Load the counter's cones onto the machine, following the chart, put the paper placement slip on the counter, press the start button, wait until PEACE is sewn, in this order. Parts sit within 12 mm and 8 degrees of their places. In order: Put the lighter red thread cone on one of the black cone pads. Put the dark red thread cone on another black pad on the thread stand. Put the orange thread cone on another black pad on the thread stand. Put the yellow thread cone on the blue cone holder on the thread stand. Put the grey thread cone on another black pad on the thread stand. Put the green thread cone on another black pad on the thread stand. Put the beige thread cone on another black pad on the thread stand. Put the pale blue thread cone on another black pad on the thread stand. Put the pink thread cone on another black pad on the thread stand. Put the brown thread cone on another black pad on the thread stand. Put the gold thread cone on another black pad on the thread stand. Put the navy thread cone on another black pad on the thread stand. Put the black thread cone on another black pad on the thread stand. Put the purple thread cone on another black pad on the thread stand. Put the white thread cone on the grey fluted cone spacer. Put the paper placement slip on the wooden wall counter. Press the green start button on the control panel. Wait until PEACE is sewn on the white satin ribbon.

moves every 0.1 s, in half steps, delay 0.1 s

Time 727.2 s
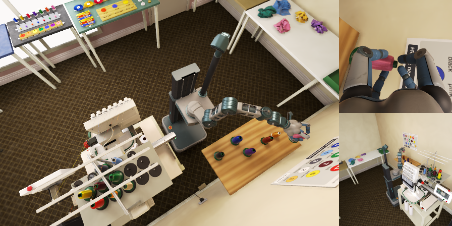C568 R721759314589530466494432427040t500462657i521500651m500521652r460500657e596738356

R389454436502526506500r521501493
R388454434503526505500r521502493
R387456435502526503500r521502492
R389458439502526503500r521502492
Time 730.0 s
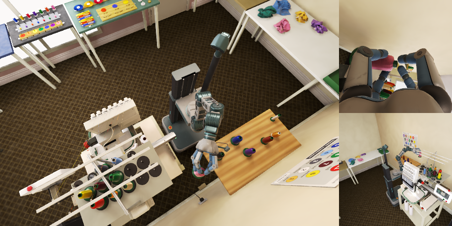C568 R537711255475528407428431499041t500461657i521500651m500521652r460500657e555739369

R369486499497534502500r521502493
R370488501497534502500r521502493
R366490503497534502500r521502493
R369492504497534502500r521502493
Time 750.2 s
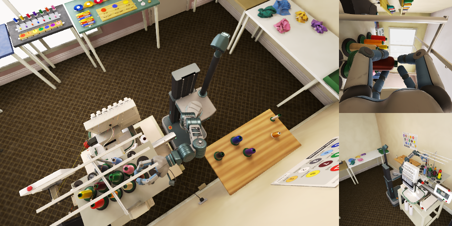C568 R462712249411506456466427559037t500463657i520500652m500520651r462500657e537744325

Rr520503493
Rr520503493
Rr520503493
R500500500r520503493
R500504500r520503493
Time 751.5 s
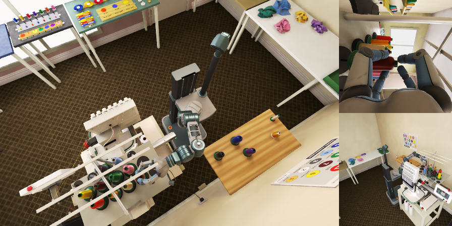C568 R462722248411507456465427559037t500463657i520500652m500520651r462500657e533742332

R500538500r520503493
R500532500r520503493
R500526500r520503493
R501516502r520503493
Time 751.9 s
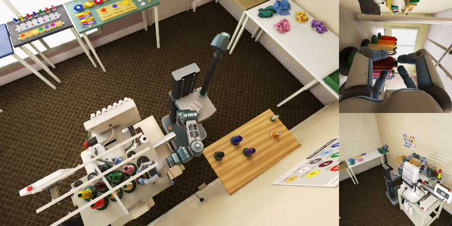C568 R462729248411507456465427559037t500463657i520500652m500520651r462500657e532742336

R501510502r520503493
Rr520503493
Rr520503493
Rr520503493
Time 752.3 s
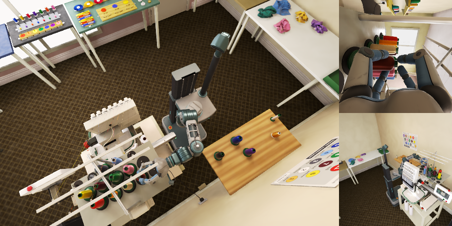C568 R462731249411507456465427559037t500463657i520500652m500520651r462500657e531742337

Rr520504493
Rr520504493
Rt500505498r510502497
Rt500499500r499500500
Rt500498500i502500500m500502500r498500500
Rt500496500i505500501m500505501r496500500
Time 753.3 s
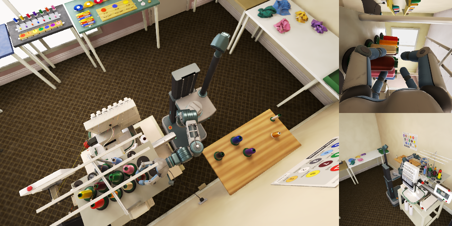C568 R462731249411507456465427559060t500454657i534500655m500533655r454500657e531742337

Rt500502500m500508502
Ri504500501
hold
hold
R500486500m500501500
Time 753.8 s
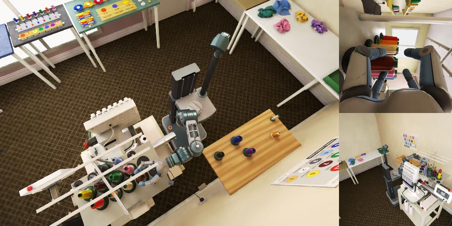C568 R462731249411507456465427559069t500455657i543500657m500543657r455500657e531742337

R500470500
R501448502
R506436501500498500500
R530454502500492500500
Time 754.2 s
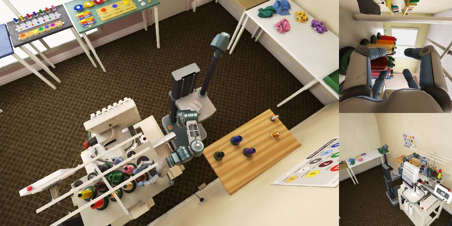C568 R462725249411507456465427558069t500455657i543500657m500544657r455500657e532742335

R560484504501484497500
R588500507501476494500
R605506508503470493500
R619510504506466494500
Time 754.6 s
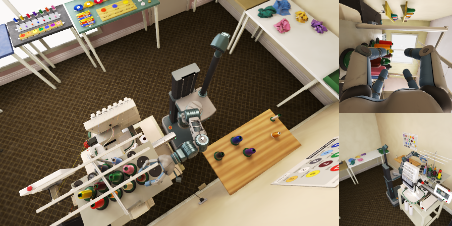C568 R473720249416509446458427554069t500456657i543500657m500544657r455500657e535739341

R627512501507464493500
R633516500507462493500e494494547
R633518500507462493500e491498537
R629520500506462494500
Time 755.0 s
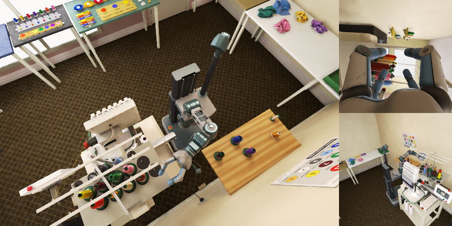C568 R500723249433515427443427538069t500456657i543500657m500544657r455500657e535737353

R630522499506464494500t500498500i503500500m500502500r498500500
R633524500507464496500
R631526503507464496500m500502500
R630528509507464496500
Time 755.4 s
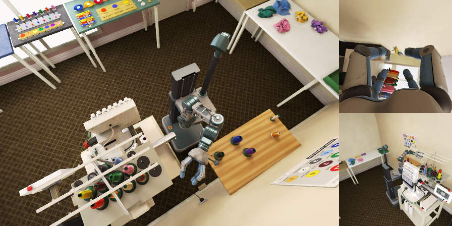C568 R528727249455520413433428519072t500454657i545500657m500545657r454500657e534737358

R629528512507464496500
R629528514506466498500
R628530517506466498500
R627532523506466498500
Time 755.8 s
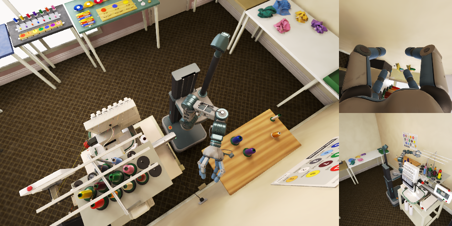C568 R556733251478525406429430498073t500454657i546500657m500546657r454500657e533737359

R626532526503468498500
R624532529503468498500
R623532532504468500500
R621534536504470500500
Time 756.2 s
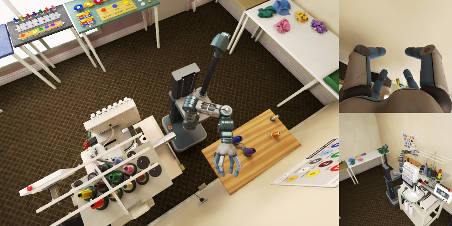C568 R583740257501527404431431479073t500454657i546500657m500546657r454500657e534737357

R622534538503470501500
R622536540503470501500
R618536543503470501500
R619536547503470501500
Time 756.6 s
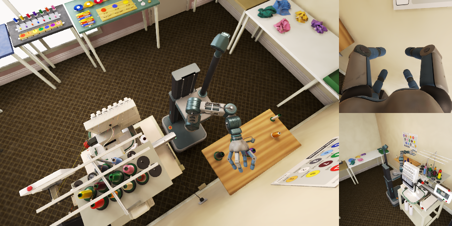C568 R609747265522530407437431463073t500454657i546500657m500546657r454500657e539737354

R618536550503470501500
R617538553503470501500
R613538553502470499500
R612538556502472499500
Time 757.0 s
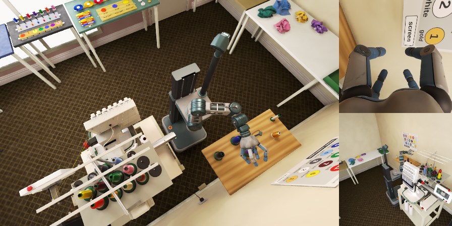C568 R635755275541531414447432450073t500454657i546500657m500546657r454500657e547737352

R610538560502472499500
R611540561502470499500
R608540564500470500500
R605542563500472500500
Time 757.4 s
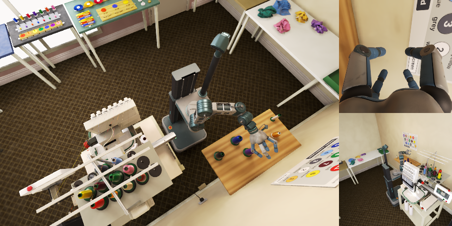C568 R659763288558532425458432439073t500454657i546500657m500546657r454500657e556737351

R606542567500472500500e557512506
R604544568502472499500
R598544570501472497500
R603544571499472498500
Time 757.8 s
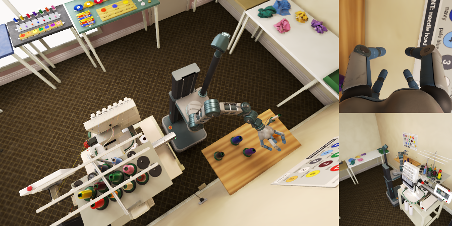C568 R682773302571532438471433432073t500454657i546500657m500546657r454500657e569739352

R603548574499472498500
R598546575499472498500
R593544571499474498500
R585540564499476498500
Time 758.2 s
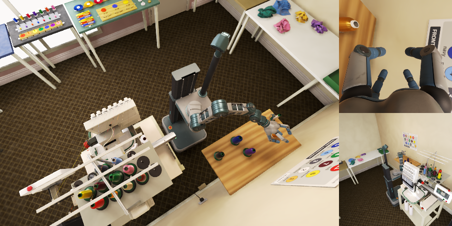C568 R704782318582531453484433428073t500454657i546500657m500546657r454500657e583742354

R569534555500480496500
R549524539500486496500
R535516525499490498500
R518508512
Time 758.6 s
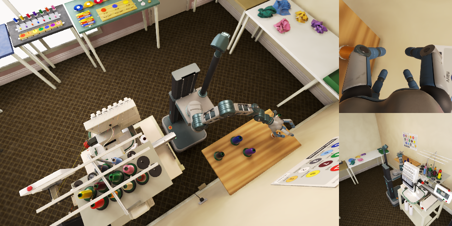C568 R719790330589529465493433426073t500454657i546500657m500546657r454500657e595746355

R505502504
hold
hold
hold
R498514497502500503500
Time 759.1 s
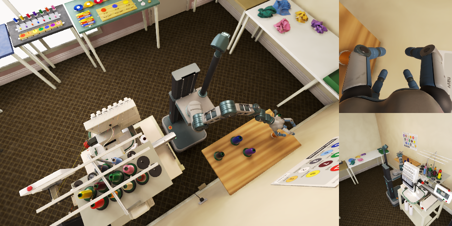C568 R721791332590529467495432427073t500454657i546500657m500546657r454500657e597747355

R495532496503498508500
R497550495505498511500
R497558495506500513500
R499564498504500514500
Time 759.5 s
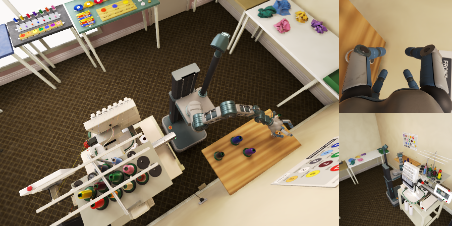C568 R721798331588535468499434425073t500454657i546500657m500546657r454500657e598748355

R498562501503500512500
R500552500503500508500
R500540500
R500528500
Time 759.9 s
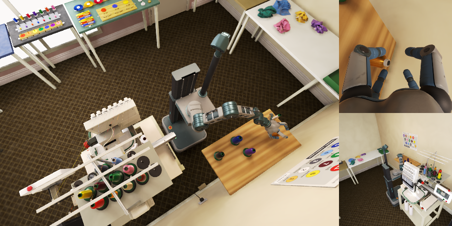C568 R721810331585542469504436423073t500454657i546500657m500546657r454500657e602750354

R498516501
hold
R500502500
hold
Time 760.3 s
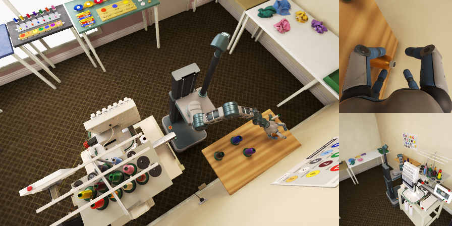C568 R720814331585542469504436423073t500454657i546500657m500546657r454500657e603751355

Rt500512500i488500500m500488500r512500500
hold
Rt500512500i488500500m500488500r512500500
Rt500503500i488500500m500488500r501500500
Rt500503499i498500499m500498499r505500498
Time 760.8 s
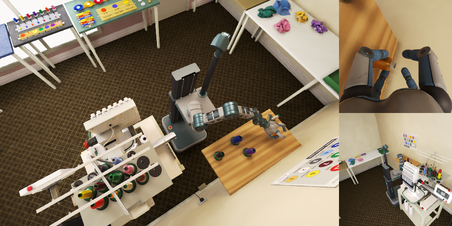C568 R721814331585542469504436423053t500463658i536500657m500535657r461500658e603751355

Rt500506497i494500497m500494497r512500496
Rt500510496i491500495m500491495r518500494
Rt500510496i490500495r518500494
Ri493500497
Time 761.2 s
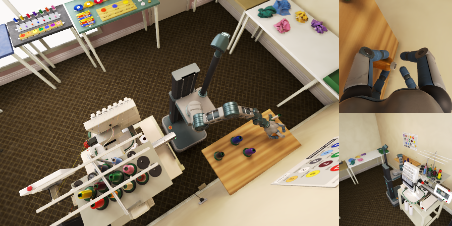C568 R721814331585542469504436423044t500464657i528500655m500528655r462500658e603751354

hold
hold
R500492500
R500482500
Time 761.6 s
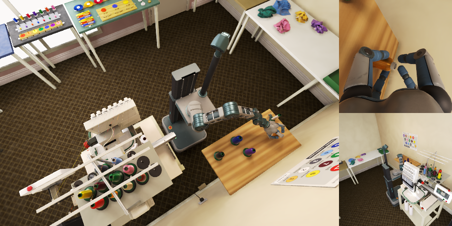C568 R721814331585542469504436423038t500465657i521500652m500522653r462500658e603751354

R500468500
R500456500
R498440501
R497428499
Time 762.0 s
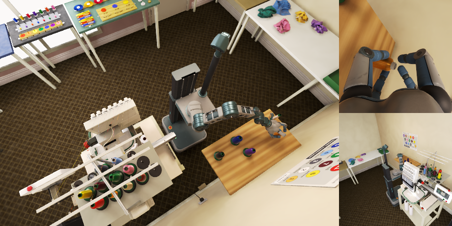C568 R721806331585542469504436423038t500465657i521500652m500522653r462500658e601749354

R499418498
R502414499
R501418502
R500426500
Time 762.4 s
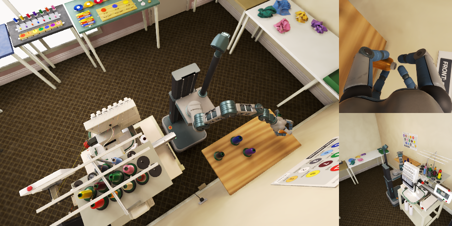C568 R721789331585542469504436423038t500465657i521500652m500522653r462500658e596745354

R500442500
R499462498
R500480500
Rt500508498r517501494
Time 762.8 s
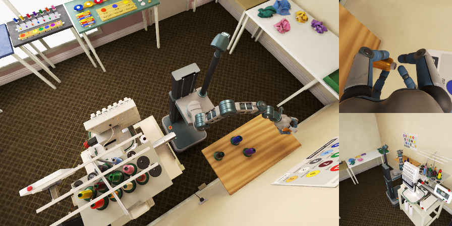C568 R720779331585542469504436423038t500465657i521500652m500522653r462500658e594743354

Rr517501494
Rr517501494
Rr517501494
R494498494t500509497r517502494
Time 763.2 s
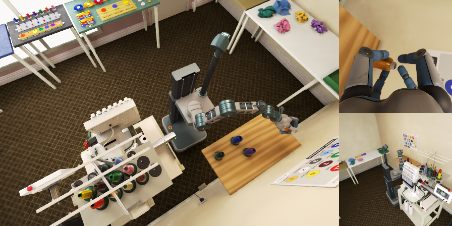C568 R721778331585542469504436423038t500465657i521500652m500522653r463500657e594743354

R483492485501504502500r517502494
R467482471502506503500r517502494
R451474458502510506500r517502494
R434468443503514508500r517502494
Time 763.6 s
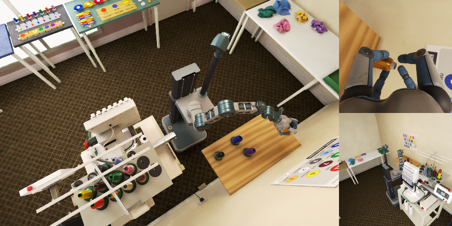C568 R716776327583544467502437423038t500465657i521500652m500522653r463500657e592742353

R421462430504516507500r517502494
R412460423504518507500r517502494
R407460419503520508500r517502494
R408460421502520506500r517502494
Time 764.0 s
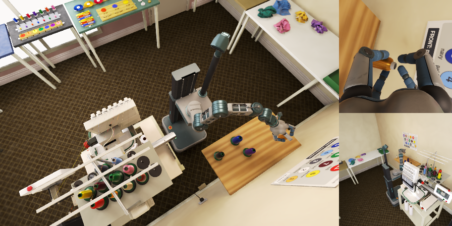C568 R699768312577549458496438421038t500465657i521500652m500522653r463500657e580739351

R407460422502520503500r517502494
R402462423502522503500r517502494
R401462424502522503500r517502494
R401464428501522502500r517502494
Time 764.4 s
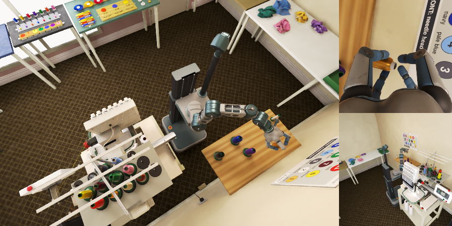C568 R678760295568551448486439422038t500465657i521500652m500522653r463500657e568737350

R398464430501522502500r517502494
R396466431501522502500r517502494
R395466434500522500500r517502494
R395466437499522498500r517502494e456502502
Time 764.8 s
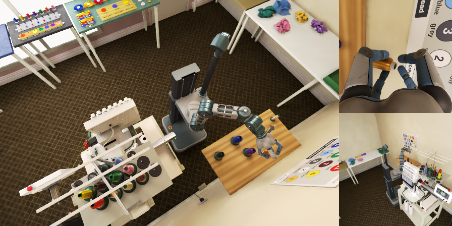C568 R656753281559552438474440424038t500465657i521500652m500522653r463500657e558736351

R392468439499524498500r517502494e459502503
R388468441497524499500r517502494
R390468445497524499500r517502494
R388470449497526499500r517502494
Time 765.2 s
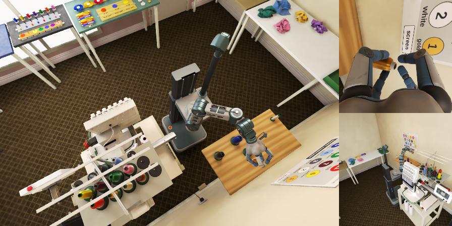C568 R636747269550551430463439430038t500465657i521500652m500522653r463500657e549737352

R384470449497526499500r517502494
R384470454496526498500r517502494
R384472456494528499500r517502494
R383472459494530499500r517502494
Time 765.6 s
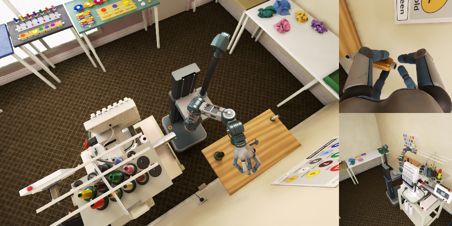C568 R608740257535548420449438440038t500465657i521500652m500522653r463500657e543737355

R384472461494528499500r517502494
R392476465493526497500r517502494
R404478474494524499500r517502494e485498503
R426482481494520499500r517502494
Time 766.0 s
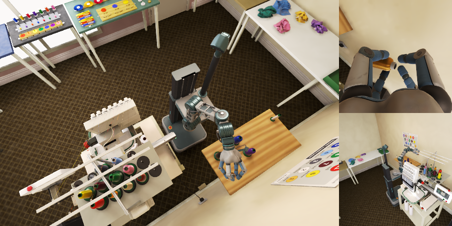C568 R587735250521545413439437452038t500465657i521500652m500522653r463500657e539737358

R448488486496514500500r517502494
R470494491497510499500r517502494
R488496496r517502494
Rr517502494
